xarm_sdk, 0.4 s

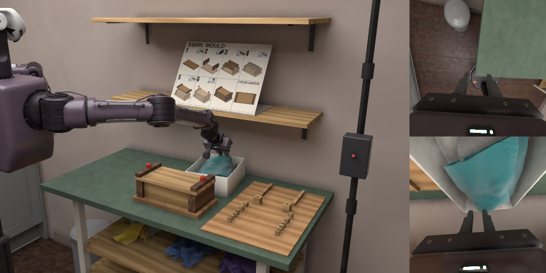R 746 -442 1000, 70 4 -72, -5 100 0, 21. L 445 300 1069, 1 -14 -99, 0 -99 14, 39. Base. Camera -702 -1145 1588, 84 46 -30, 48 -88 0
right.set_servo_cartesian([746.3, -441.8, 1000.1, -179.8, 44.1, -176.8])
right.set_gripper_position(159)
left.set_servo_cartesian([445.2, 300.5, 1069.4, 172.1, -0.3, 0.3])
left.set_gripper_position(305)
base.move(0.0, 0.0, 0.0)

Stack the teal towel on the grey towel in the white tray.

right.set_servo_cartesian([755.2, -436.5, 1000.0, -180.1, 46.3, -176.0])
right.set_gripper_position(136)
left.set_servo_cartesian([445.1, 300.5, 1069.2, 172.1, -0.3, 0.3])
